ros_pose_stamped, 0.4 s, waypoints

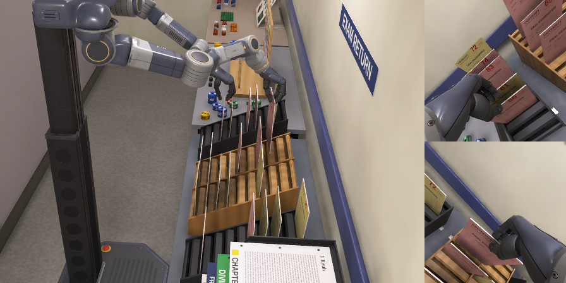R 639 110 1131, 0 -8 -100, 98 18 -1, 0, tips 16 39 124, 21 53 126, 4 52 124, -13 49 121, -28 50 109. L 454 390 984, 0 0 -100, -99 11 0, 14, tips 15 -32 124, 21 -62 125, 4 -61 125, -13 -62 122, -27 -64 109. Base. Camera 471 -1627 2014, -3 85 -53, 100 5 3
right_pose: {position: {x: 0.6393, y: 0.1096, z: 1.1311}, orientation: {x: 0.640, y: 0.767, z: -0.032, w: 0.027}}
right_gripper: {position: 0.0000}
right_thumb: {thumb_x: 0.0156, thumb_y: 0.0391, thumb_z: 0.1240}
right_index: {index_x: 0.0212, index_y: 0.0528, index_z: 0.1257}
right_middle: {middle_x: 0.0040, middle_y: 0.0521, middle_z: 0.1241}
right_ring: {ring_x: -0.0126, ring_y: 0.0488, ring_z: 0.1212}
right_little: {little_x: -0.0276, little_y: 0.0499, little_z: 0.1093}
left_pose: {position: {x: 0.4536, y: 0.3901, z: 0.9838}, orientation: {x: -0.669, y: 0.744, z: -0.002, w: 0.000}}
left_gripper: {position: 0.0142}
left_thumb: {thumb_x: 0.0149, thumb_y: -0.0321, thumb_z: 0.1244}
left_index: {index_x: 0.0205, index_y: -0.0616, index_z: 0.1251}
left_middle: {middle_x: 0.0036, middle_y: -0.0610, middle_z: 0.1249}
left_ring: {ring_x: -0.0125, ring_y: -0.0618, ring_z: 0.1215}
left_little: {little_x: -0.0273, little_y: -0.0641, little_z: 0.1088}
base: {forward: 0.0000, left: 0.0000, turn_left: 0.000}

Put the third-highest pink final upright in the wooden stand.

right_pose: {position: {x: 0.6393, y: 0.1104, z: 1.0915}, orientation: {x: 0.654, y: 0.755, z: -0.035, w: 0.029}}
right_thumb: {thumb_x: 0.0163, thumb_y: 0.0489, thumb_z: 0.1207}
right_index: {index_x: 0.0201, index_y: 0.0457, index_z: 0.1235}
right_middle: {middle_x: 0.0040, middle_y: 0.0516, middle_z: 0.1238}
right_ring: {ring_x: -0.0122, ring_y: 0.0471, ring_z: 0.1203}
right_little: {little_x: -0.0274, little_y: 0.0506, little_z: 0.1093}
left_pose: {position: {x: 0.4525, y: 0.3874, z: 0.9600}, orientation: {x: -0.668, y: 0.744, z: -0.002, w: 0.000}}
left_gripper: {position: 0.0146}
left_thumb: {thumb_x: 0.0148, thumb_y: -0.0319, thumb_z: 0.1244}
left_index: {index_x: 0.0205, index_y: -0.0617, index_z: 0.1251}
left_middle: {middle_x: 0.0036, middle_y: -0.0606, middle_z: 0.1248}
left_ring: {ring_x: -0.0125, ring_y: -0.0616, ring_z: 0.1219}
left_little: {little_x: -0.0273, little_y: -0.0642, little_z: 0.1088}
base: {forward: 0.0001, left: 0.0000, turn_left: 0.000}
